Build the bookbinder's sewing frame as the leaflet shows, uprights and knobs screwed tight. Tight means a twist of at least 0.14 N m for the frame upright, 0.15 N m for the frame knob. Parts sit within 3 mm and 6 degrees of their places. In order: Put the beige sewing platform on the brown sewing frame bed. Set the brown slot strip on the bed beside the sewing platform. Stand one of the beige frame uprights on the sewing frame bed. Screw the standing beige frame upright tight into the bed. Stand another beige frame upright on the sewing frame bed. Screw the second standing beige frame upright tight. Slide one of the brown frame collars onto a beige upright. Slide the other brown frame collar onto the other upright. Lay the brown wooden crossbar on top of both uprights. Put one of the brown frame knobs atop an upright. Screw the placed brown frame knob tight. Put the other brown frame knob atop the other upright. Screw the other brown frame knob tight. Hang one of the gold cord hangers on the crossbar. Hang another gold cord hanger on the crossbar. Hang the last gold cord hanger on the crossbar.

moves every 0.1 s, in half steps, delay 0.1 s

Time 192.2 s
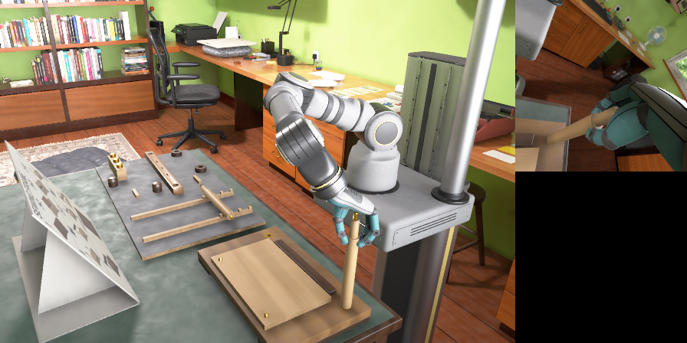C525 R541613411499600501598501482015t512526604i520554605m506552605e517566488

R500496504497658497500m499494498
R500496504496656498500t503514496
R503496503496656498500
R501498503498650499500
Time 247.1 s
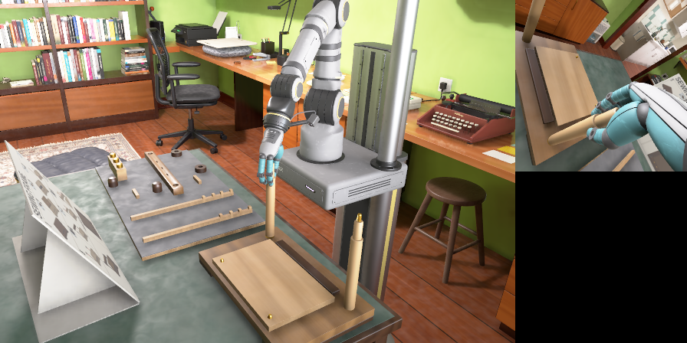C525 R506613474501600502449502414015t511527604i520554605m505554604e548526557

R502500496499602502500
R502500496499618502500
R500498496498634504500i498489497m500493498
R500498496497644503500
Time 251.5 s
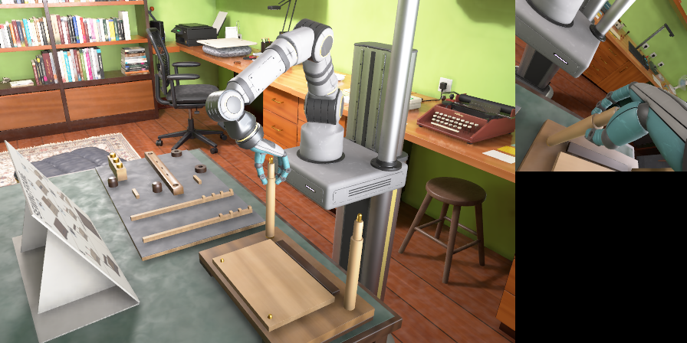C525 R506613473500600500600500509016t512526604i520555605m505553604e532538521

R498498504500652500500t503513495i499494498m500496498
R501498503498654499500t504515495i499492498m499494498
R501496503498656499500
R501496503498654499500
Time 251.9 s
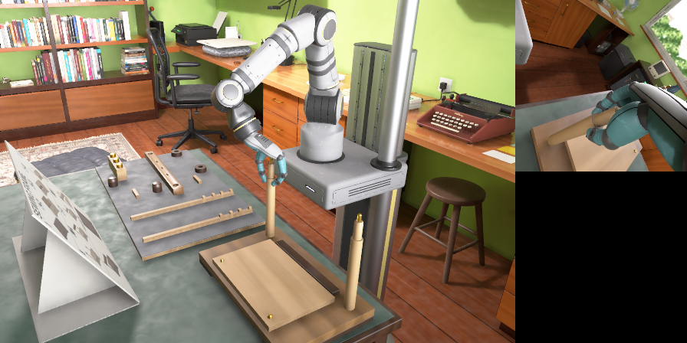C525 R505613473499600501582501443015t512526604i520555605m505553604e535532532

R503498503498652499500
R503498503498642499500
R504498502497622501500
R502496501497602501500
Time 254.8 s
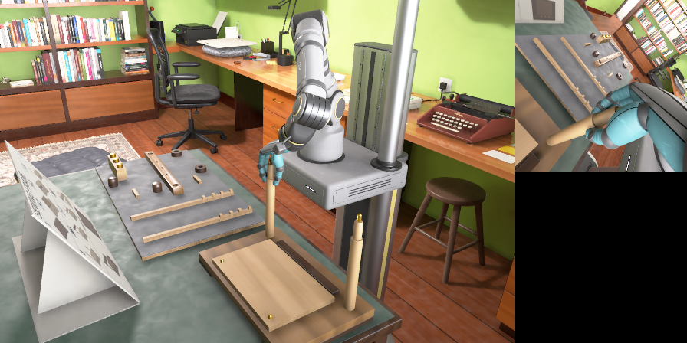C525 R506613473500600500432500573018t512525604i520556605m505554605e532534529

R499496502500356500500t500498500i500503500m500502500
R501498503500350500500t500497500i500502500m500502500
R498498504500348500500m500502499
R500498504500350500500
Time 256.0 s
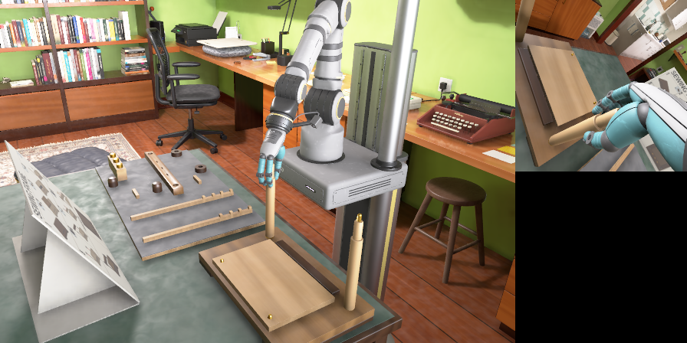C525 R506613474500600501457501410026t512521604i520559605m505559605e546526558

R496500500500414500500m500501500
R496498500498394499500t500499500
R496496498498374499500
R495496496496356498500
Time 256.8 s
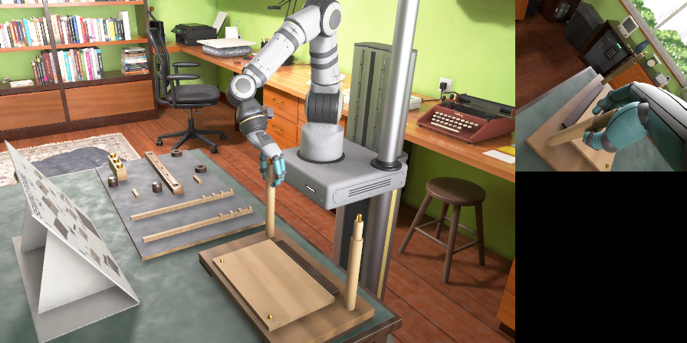C525 R506613473499600501573501432027t513520604i520559605m505559605e536531533

R497502501501348498500
R499500502501348498500
R499500502503362499500t500504500i500495500m500496500
R499500502501400498500t500505500i500494500m500495500
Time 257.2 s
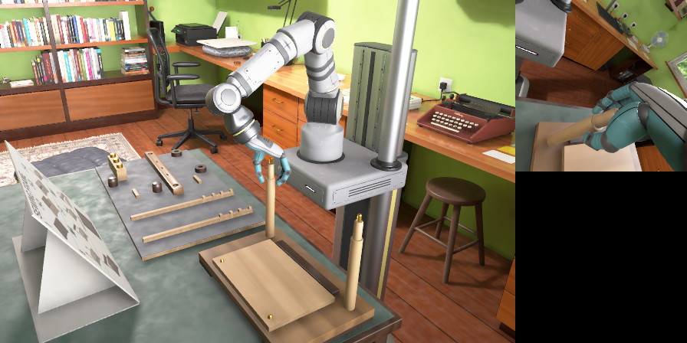C525 R506613473499600500600501496027t513520604i520559605m505559605e532538522

R499500502501442498500i500494500m500495500
Rt500504500i500496500m500495500
R499498502500504500500t501500500i499498500m500499500
R497500501500550500500t500505499i499496499m500499499
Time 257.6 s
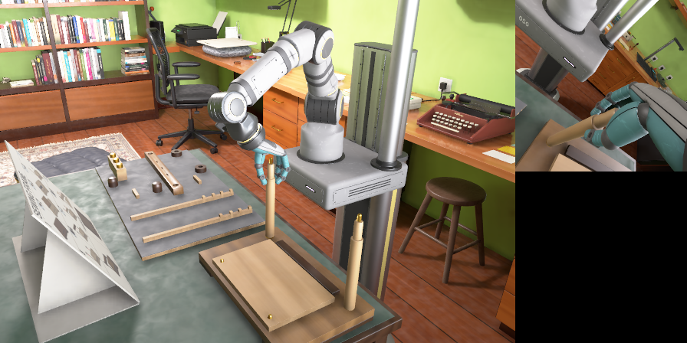C525 R506613473500600500592500540018t513524605i521554606m505554605e531542517

R497500501500596500500t501509497i499495498m500497498e509472534
R497500501500630500500t501512497i499494498m500496498
R499498502500646500500t502512497i499492498m500495499
R499498502500652500500t502513497
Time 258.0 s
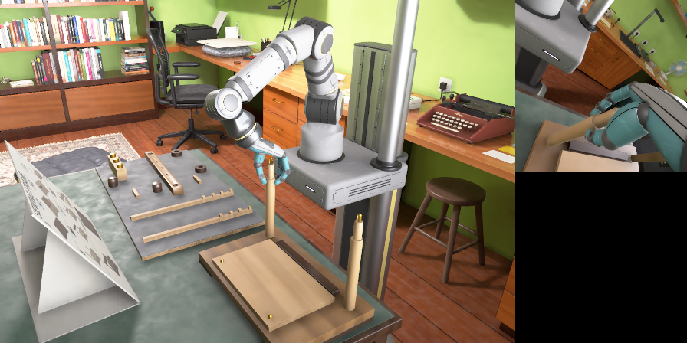C525 R506613473499600500600501494016t512525604i520553606m505553604e533537523

R499498502498654499500t502514496i498491497m500494498
R499498502498654499500t503516495i498491497
R499498502498652499500
R499498502498652499500
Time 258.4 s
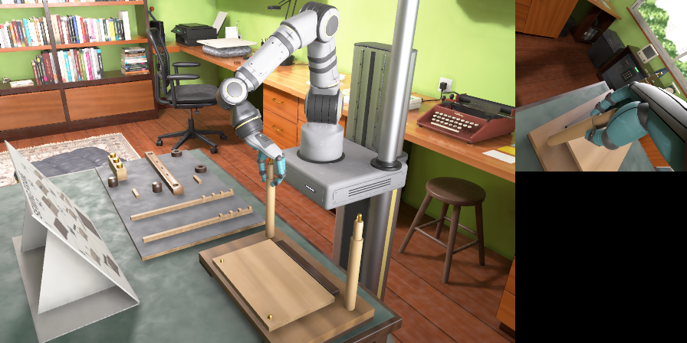C525 R506613473499600501564501423015t512525604i520552605m505552605e539529540

R501500503500644500500
R501498503498626499500
R500498500497604501500
R500498500497588501500
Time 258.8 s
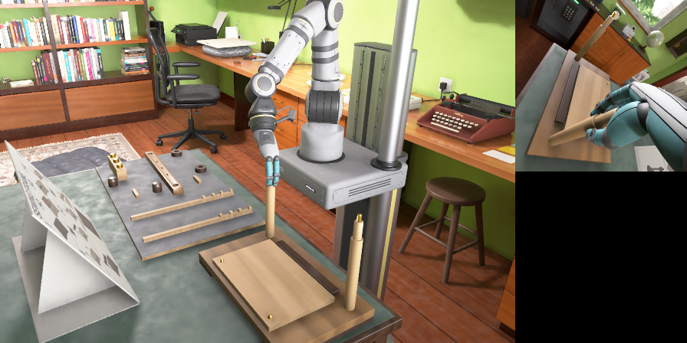C525 R506613474501600502495502400015t511525604i520553606m505553605e543526555

R501498498497580501500
R501498498497576501500
R501498498499576502500
R501498498499574502500
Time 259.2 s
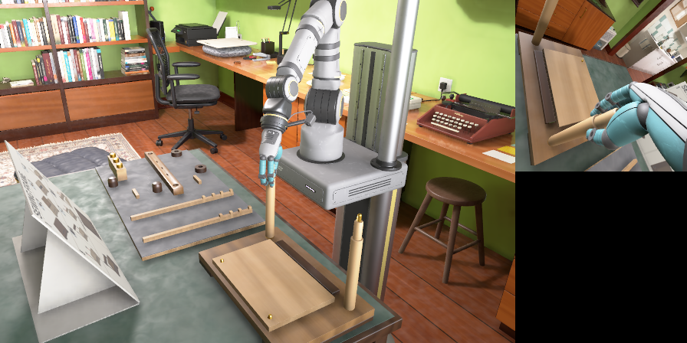C525 R506613474501600501453501412015t511526604i520553606m505553605e548526557

R501498498501582503500t506515495m499493497
R499498497501598503500
R499498497501618503500
R497498497500634504500
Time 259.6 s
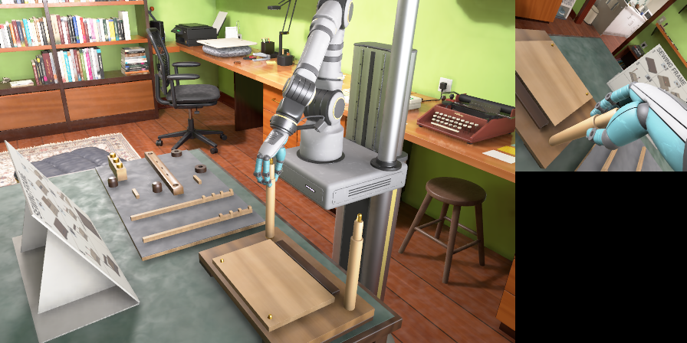C525 R506614474502600501419502442014t512526604i520553606m504554605e549526553

R497498497500646504500
R497498497500652504500
R497498497501654503500
R496498498503654503500
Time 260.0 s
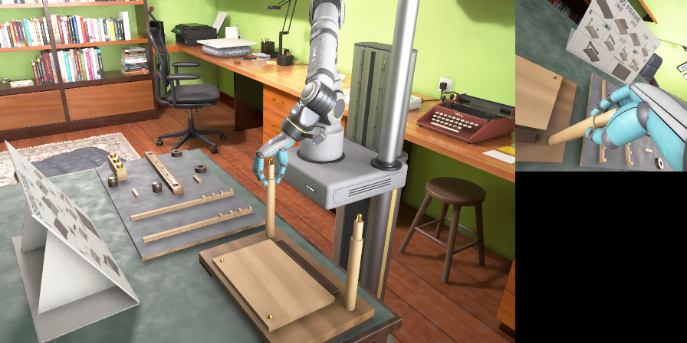C525 R506613473501600499401501514014t513526604i520553606m504553605e538529539

R496498498504646502500
R498498499504608502500t503514496i498490497
R498498499504564502500
hold
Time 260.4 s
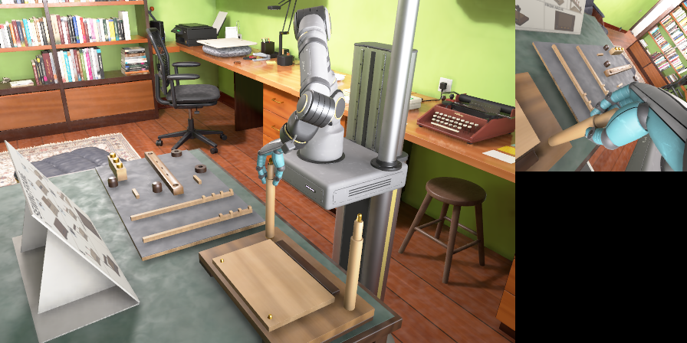C525 R506613473500600500434500575014t513526604i520553606m504553605e531535527

hold
hold
hold
Rt502510497i499492498m500495498
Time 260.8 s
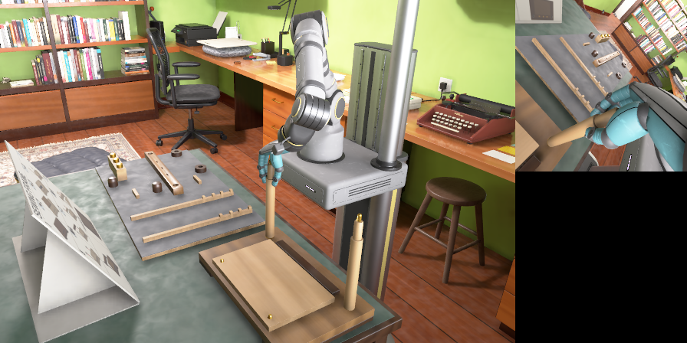C525 R506613473500600501440499580015t513526604i520553606m504553605e530536526

R497498501500490500500t501504499i500497499m500498499
R497498501498452499500t500499500i500501500m500501500
R498498499498410499500t500499500m500501500
R499498502500374500500t500498500i499502500m500502500
R499498502500356500500t500498500i500503500m500502500
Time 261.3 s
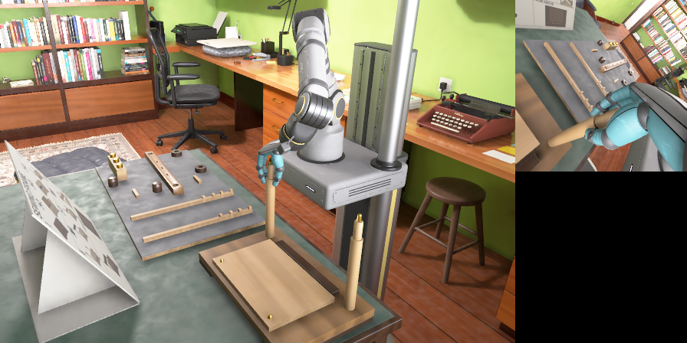C525 R506613473500600500421500561018t513525604i521555606m504556605e534532532

R501498503502350501500t500496500i500504500m500504500
R500498504502348501500
R500500504502350501500t500497500i500503500m500501500
R500500504500354500500m501500500
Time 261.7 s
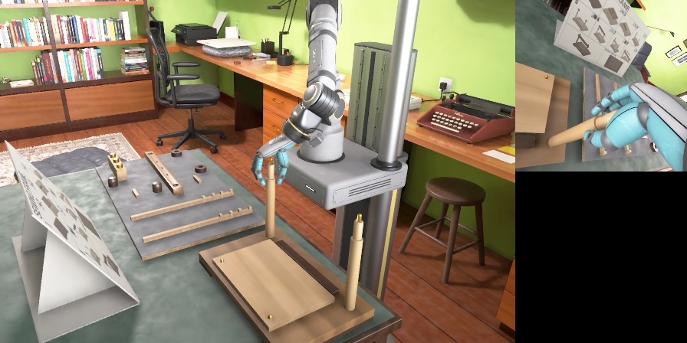C525 R506613473501600500400501497025t513521604i520558606m504559605e542527544

R498498504498372499500i500501499
R496496500496394500500
R494494499496410500500
R492494499497420503500
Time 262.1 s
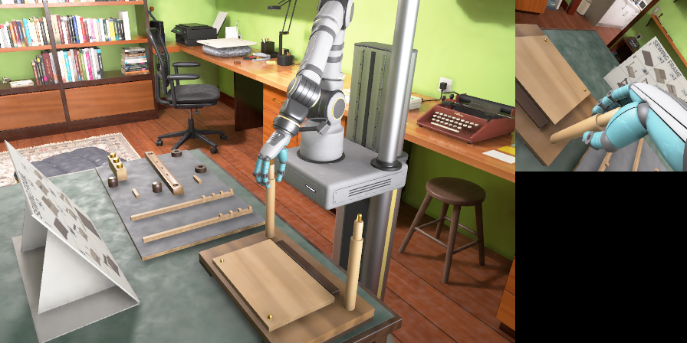C525 R507614474501600502431502428027t513520604i520560605m505559605e550526556

R494496499499422502500
R494498499499422502500i500499500
R496500500500422500500
R496500500498416499500
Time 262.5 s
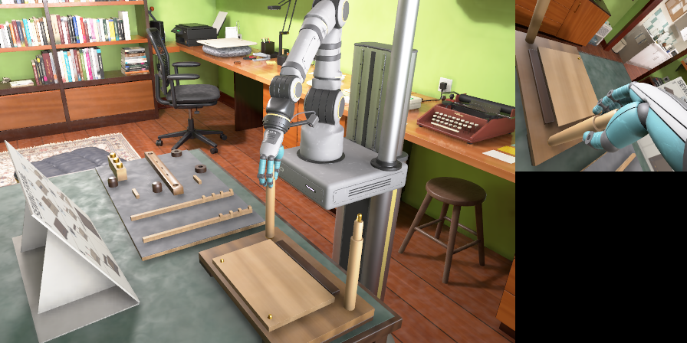C525 R506613474500600502466502406027t513520604i520559605m505559605e545526557

R496498498498396499500
R496498498498374499500
R497496497496358498500
R495496496496350498500e466530374
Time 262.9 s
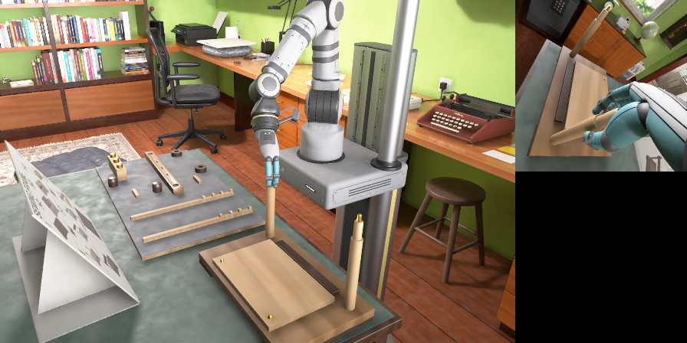C525 R506614474500600502520502402026t513520604i520559605m505559605e541527547

R496498498496348498500
R497500501499346497500
R497502501501348498500
R499502502501348498500
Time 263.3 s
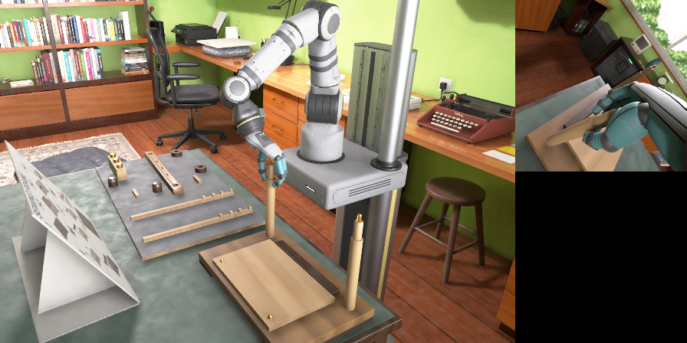C525 R506613473499600500584501446026t513520604i520559605m505559605e535533528

R499500502501348498500e474556414
R499500502501358498500t500503500i500498500m500497500
R499500502501396498500t500504500i500496500m500495500
R497500501501438498500t500504500
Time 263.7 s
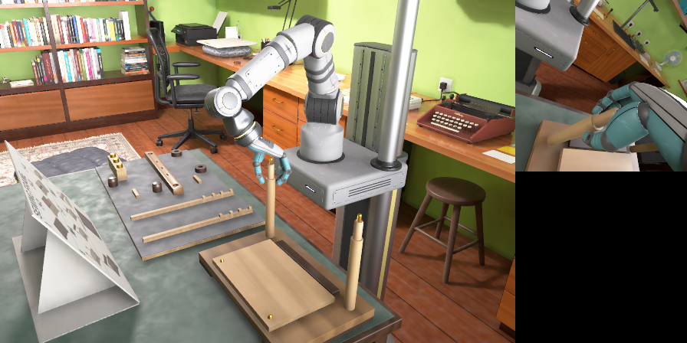C525 R506613473499600500597501522024t513521604i520558605m505558605e532541517

R497498501501472498500t500504500i500496500m500495500
R497498501500498500500t500503500i500496500
R499500502500546500500i499499500m500499500
R498500504500592500500t500508498i499497499m500497498
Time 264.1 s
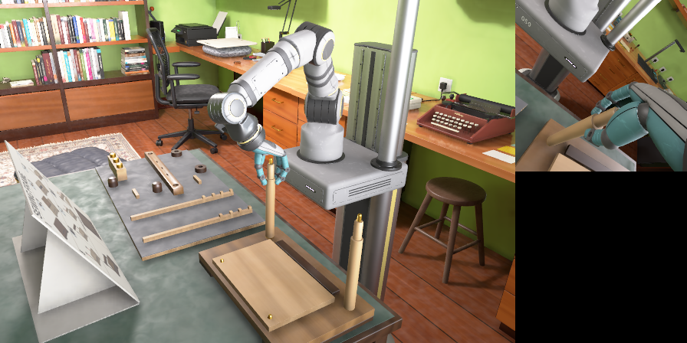C525 R506613473500600500592500540017t513524604i521555605m505553605e531542516

R497500503500630500500t501514495i498494498m500494497
R498498504500646500500t502514495i499493498e525450572
R498498504500652500500t503515495i499492498m500492497
R501498503498654499500
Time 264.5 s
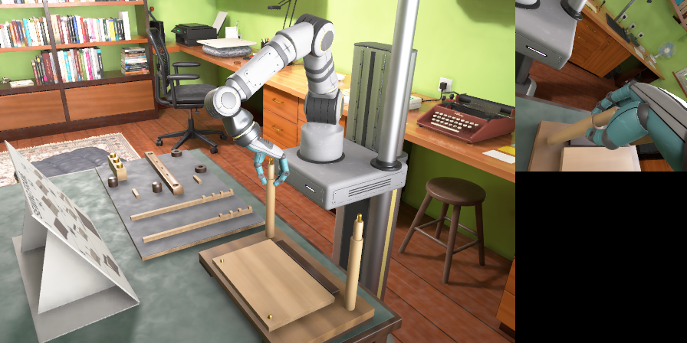C525 R505614473499600500599501486015t512526604i520555605m505553605e532537523

R500498504498656499500
R500498504498656499500m499494498
R501498503499652497500
R503498503498646499500
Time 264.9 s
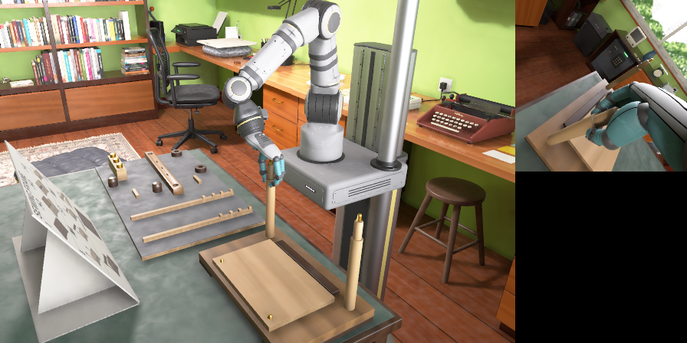C525 R505614473499600501549501413014t512526604i520554605m505552605e540528544

R503498503498628499500
R502498501497608501500
R502498501497592501500t505515496
R503496499497582501500
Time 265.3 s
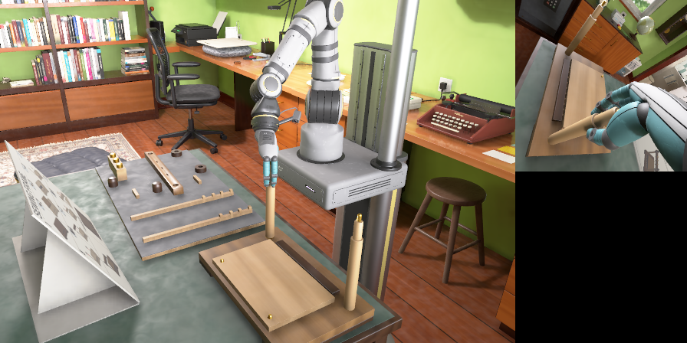C525 R505614474500600502484502401014t511526604i520554605m505552605e544526556

R503496497497578501500
R503498497497576501500
R503498497497576501500
R503498497497582501500
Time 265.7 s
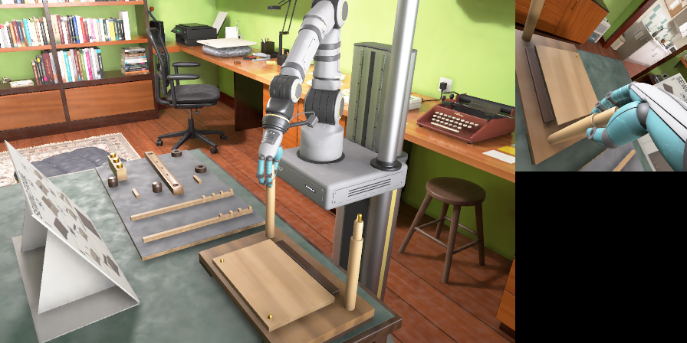C525 R506614474501600502450502414014t512527604i520554605m505552605e547526557

R502498495499598502500
R502498495499616502500
R501498494498634504500t505514495i498491497m500493497
R501498494498644504500
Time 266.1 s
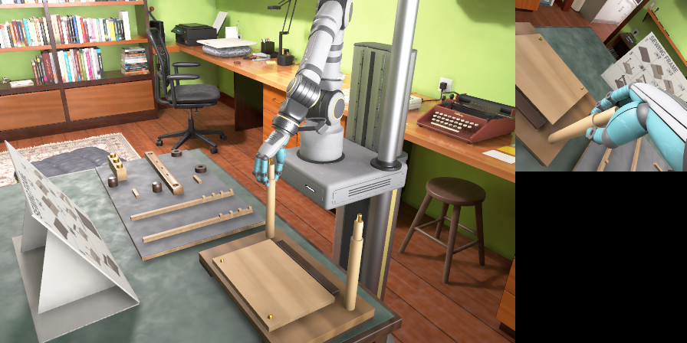C525 R506614474502600502411503455014t512527604i520555605m505552605e548526551

R499498493498650504500
R499498493500654504500
R498498495501654503500
R498498495501650503500
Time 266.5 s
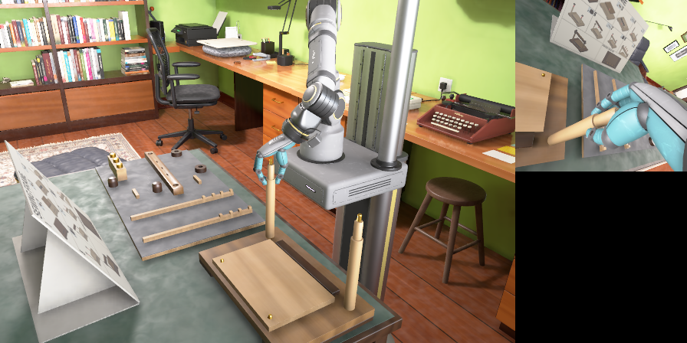C525 R506614474502600500402501521014t512526604i520554605m504552605e539529539

R499498497501614503500
R499498497
hold
R498498499500510500500
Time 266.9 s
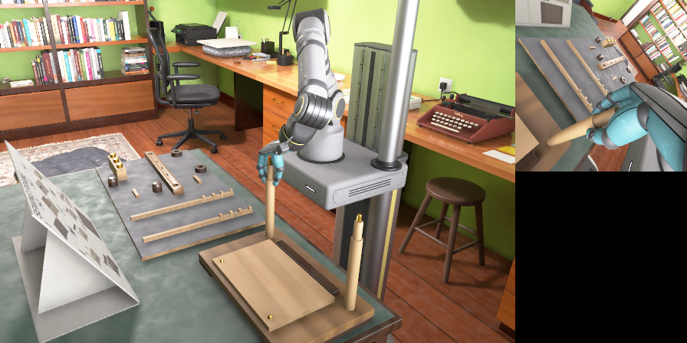C525 R506614473500600500438500578014t512526604i520555605m504552605e531536526

hold
hold
R496498498500498500500t504511497i499492498m500495498
R496498498500490500500t501504499i500497499m500498499
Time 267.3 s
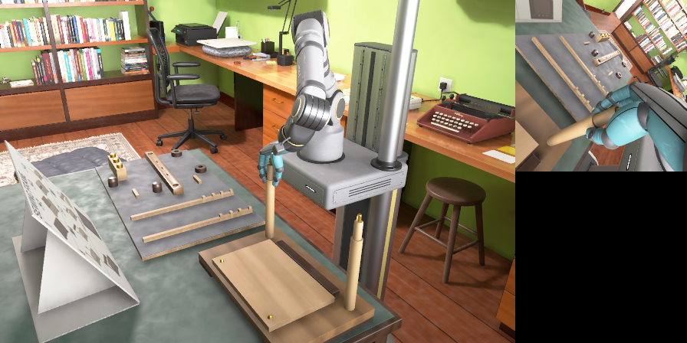C525 R506614473500600500440500580014t513527604i520555605m504552605e531536526

R496498498500452500500t500499500i500501500m500501500
R496498498500410500500t500499500i500501500
R498498499500374500500t500498500i500502500m500502500
R499498502500356500500t500498500i500502500m500502500
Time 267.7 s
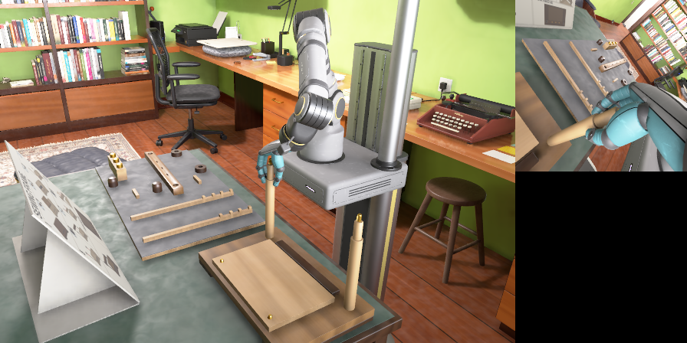C525 R506614473500600500421500562018t512525604i520556605m504554605e534532532

R501498503500350500500t500496500i500503500m500503500
R500498504500348500500t500497500i500501500m500503499
R500498504500350500500
R500498504500354500500t500498500m501502500
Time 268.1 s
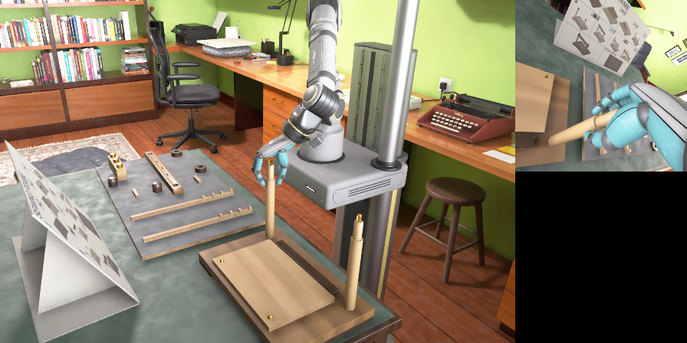C525 R506614473501600501401501487024t512521604i520559605m504558605e545527548

R499498502497372501500
R496496500497392501500i500501500
R494494499496410500500
R492494499497418501500
